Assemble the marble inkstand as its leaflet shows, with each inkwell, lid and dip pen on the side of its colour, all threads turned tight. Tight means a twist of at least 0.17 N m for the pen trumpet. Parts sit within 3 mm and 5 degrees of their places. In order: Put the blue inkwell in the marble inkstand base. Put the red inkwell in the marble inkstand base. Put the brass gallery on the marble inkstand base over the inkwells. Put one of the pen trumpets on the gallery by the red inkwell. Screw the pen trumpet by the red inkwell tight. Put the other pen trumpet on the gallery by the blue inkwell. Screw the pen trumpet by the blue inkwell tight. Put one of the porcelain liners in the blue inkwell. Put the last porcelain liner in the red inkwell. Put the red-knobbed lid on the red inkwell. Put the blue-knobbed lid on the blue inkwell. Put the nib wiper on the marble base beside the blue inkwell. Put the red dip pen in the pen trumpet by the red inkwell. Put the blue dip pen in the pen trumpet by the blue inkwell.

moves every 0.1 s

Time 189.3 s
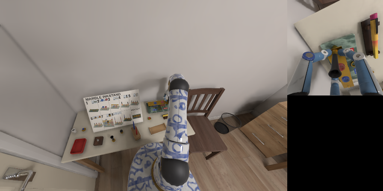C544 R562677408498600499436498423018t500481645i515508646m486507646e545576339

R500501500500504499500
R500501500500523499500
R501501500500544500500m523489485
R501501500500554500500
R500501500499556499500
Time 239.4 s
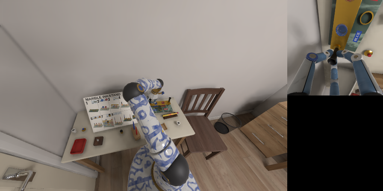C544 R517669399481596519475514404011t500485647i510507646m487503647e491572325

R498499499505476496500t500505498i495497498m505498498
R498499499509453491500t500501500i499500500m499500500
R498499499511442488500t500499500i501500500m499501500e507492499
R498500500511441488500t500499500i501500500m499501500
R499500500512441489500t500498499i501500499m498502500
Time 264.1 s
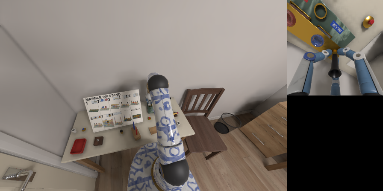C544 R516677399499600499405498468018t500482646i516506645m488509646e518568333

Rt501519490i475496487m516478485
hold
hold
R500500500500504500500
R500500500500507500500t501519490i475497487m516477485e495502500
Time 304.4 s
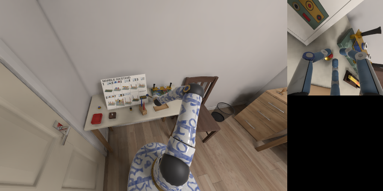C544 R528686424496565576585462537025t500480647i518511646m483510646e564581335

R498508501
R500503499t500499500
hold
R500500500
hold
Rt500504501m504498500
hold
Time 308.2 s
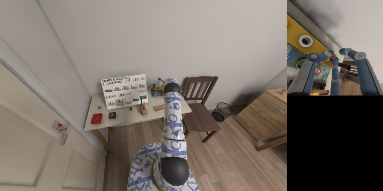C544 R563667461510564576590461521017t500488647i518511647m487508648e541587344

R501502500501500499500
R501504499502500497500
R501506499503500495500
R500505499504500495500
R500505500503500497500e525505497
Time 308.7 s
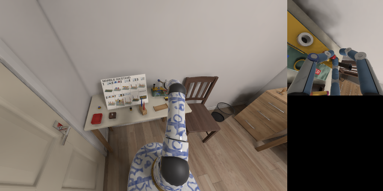C544 R563669460514560579587455519017t500488647i518511647m487508648e547587343

R500506500502500499500e518506498
R500506500
R500505500
hold
Rt500500501m504497498
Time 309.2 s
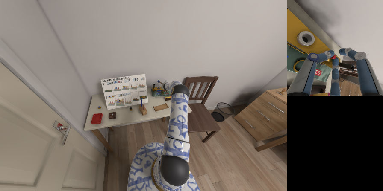C544 R563671461514559580587454518017t500489646i518511647m487508648e552589343

Rm507494496
Rt500499501m507493496
Rm506492496
Rt500500499m506491496
Rt500501499m504494497
Rt500501500m502498499
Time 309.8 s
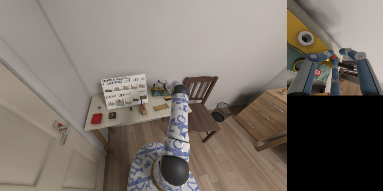C544 R563671461514559580587454518017t500487647i518511647m487508648e552589343

Rt500500501m500501500
Rt500499500i501501500m499501500
Rt500497500i502501500m498501500
Rt500496500i503502500m498501500
Rt500491500i506503500m494503499
Rt500488500m495502499
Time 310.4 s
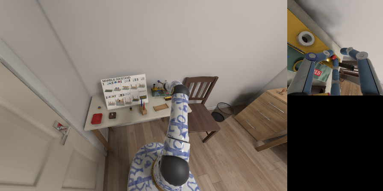C544 R563671461514559580587454518026t500483646i522513647m483511648e552589343

Rt500488500i502501500m496501499
Rt500494500i499499500
Rt500499500i498499500m500499499
R499497500t500503500i496498500
R500493500t500503499i496498499m504497498
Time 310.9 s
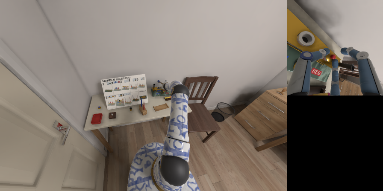C544 R563671460514559579587454518031t500476646i521512647m481511646e551589343

R500479499t500507497i490495496m510494495
R499464497500499499500t500501500i499499500m499500500
R496456487499498500500t500502500i497498500m502499500
R491456476498498500500t500505499i494496498m505497498
R480466464498497500500t500499500i500500501m499501500
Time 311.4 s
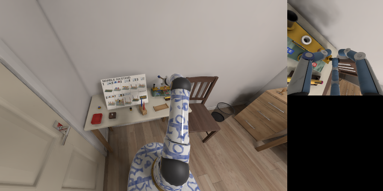C544 R560652454512560579586454521017t500482645i514508644m487507644e546574337

R466478457497495501500t500498501i503502501m495503502
R455486456497493501500m493504503
R447492459497493501500
R442496462497493500500
R442498465497493500500e485481484
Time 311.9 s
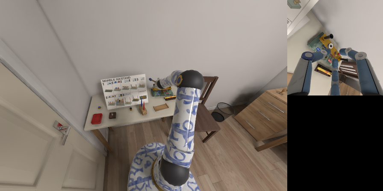C544 R534646432503563578583455533028t500478646i519511646m481511646e547556323

R440499466497493501500e484484486
R440500467497493501500e482487489
R439502469497493501500
R437502470498493501500
R437503471498493501500
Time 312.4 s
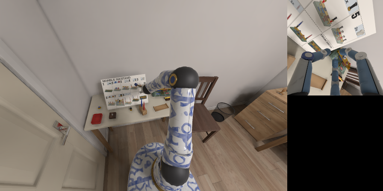C544 R502646416492565575579458545028t500478646i519511646m481511646e537550317

R436504472498492501500
R435505472498492501500
R437506474499493501500e479504503
R437506475499493501500e479507506
R437507476499493501500
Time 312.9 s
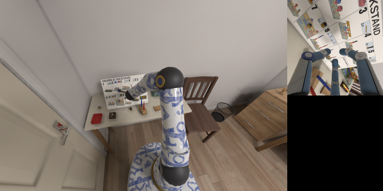C544 R471649403483567572573460555028t500478646i519511646m481511646e525550317

R437508477500493501500
R436509478500493501500
R436511479500493501500
R436511480500492501500
R437513482500492502500e470523512
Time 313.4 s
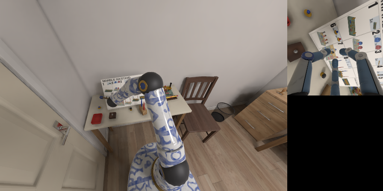C544 R433655390472567569565461565028t500478646i519511646m481511646e509558322

R436515484501493502500e469527512
R438517487501493502500
R438520489501493502500
R440524494501493502500
R443528499502493502500
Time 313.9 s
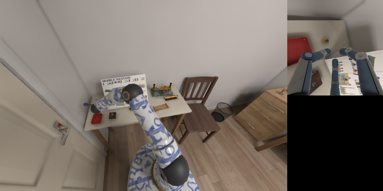C544 R400666384462566565558462572028t500478646i519511646m481511646e490575326

R453530506502494501500
R466530510501496501500
R481522510
R492513507
R498505504
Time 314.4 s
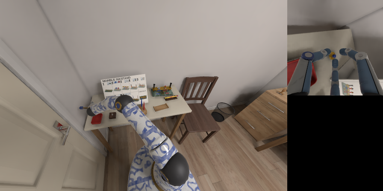C544 R387678388459565564555462574028t500478646i519511646m481511646e478593327

hold
hold
R501500501
hold
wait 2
R502502504
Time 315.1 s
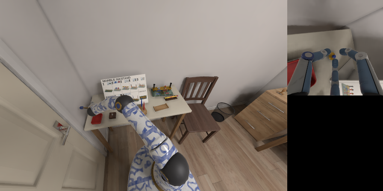C544 R387678388459565564555462574028t500478646i519511646m481511646e478594327

R503505509
R505509516
R507512520500500501500
R507515518
R505516513
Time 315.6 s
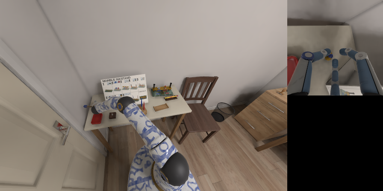C544 R390684396458564564556462574028t500478646i519511646m481511646e479599329

R502512507
R501507503
R500504500
hold
hold
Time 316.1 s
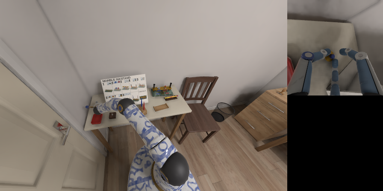C544 R390688398458564564556462574028t500478646i519511646m481511646e479603330

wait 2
Rt500504501m504498500
hold
Rt500504501
Rt500506500m504498501
Rt500506499m504498500
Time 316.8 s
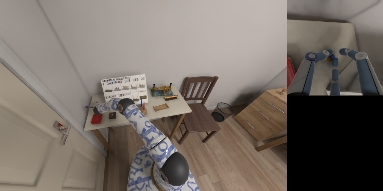C544 R390688398458564564556462574021t500484647i519511646m486509647e479603330

Rt500505499m504498500
Rt500504499m505497499
Rt500506499
Rt500507498m503495499
Rt500508497m504493498
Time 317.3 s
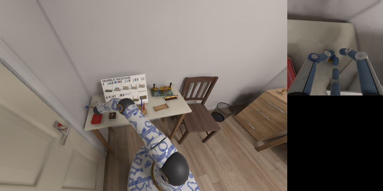C544 R390688398458564564556462574017t500488647i519511646m487509648e479603330

Rm504491497
Rm505490496
R501498500
R502492499
R504484497
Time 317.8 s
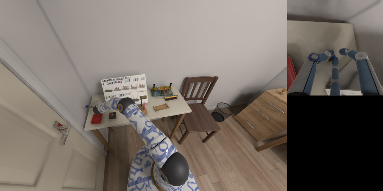C544 R391685397458564564556462574017t500489647i519511646m486508649e479601330

R514472492499502500500e514470502
R527462488499505500500e523456502
R541460489498506500500
R552464494498507500500
R559470502498507500500
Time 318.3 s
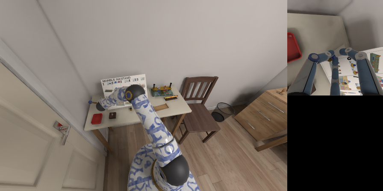C544 R407669393463565566561464570017t500489647i519511646m486508649e492579330

R562474508498507500500
R564477512498508500500
R565479514498508500500
R565482516498508500500e538474492
R564484518498507500500e537479492
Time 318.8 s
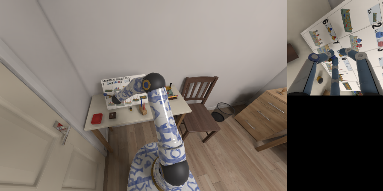C544 R443656400471566569571466562017t500489647i519511646m486508649e512561327

R564485520499507501500
R565485522499507501500
R565487523499507501500
R564488524499507501500
R562490524500507501500
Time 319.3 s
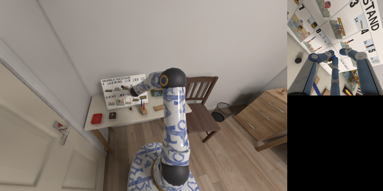C544 R477649412478566571579469553017t500489647i519511646m486508649e529553321

R562490525500507501500e525496495
R563490527500508500500e523498497
R564491529500508501500e519500498
R562493530500507501500e514503501
R562493532500507501500
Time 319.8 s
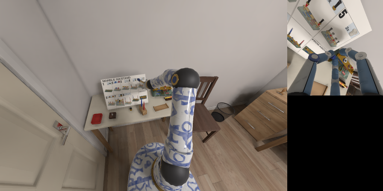C544 R510644427487566574586471542017t500489647i519511646m486508649e540553320

R559494533501507501500
R557495535501507500500
R555497538501507500500
R548497542502507500500
R539503544502507500500
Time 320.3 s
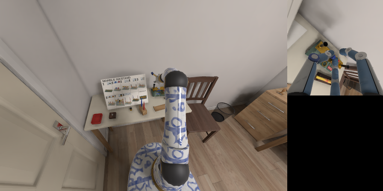C544 R539643448495565576591472531017t500489647i519511646m486508649e535560328

R527510542501506500500
R512519530501505498500
R503526516501504496500
R499531506501504495500
R498533502501504494500
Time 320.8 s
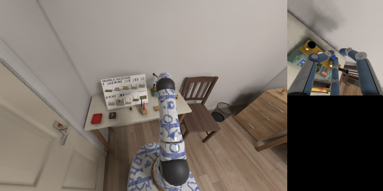C544 R545655458504565576591467523017t500489647i519511646m486508649e529576339

R498532500501503494500
R498530500500502495500
R499523500
R499515500
hold
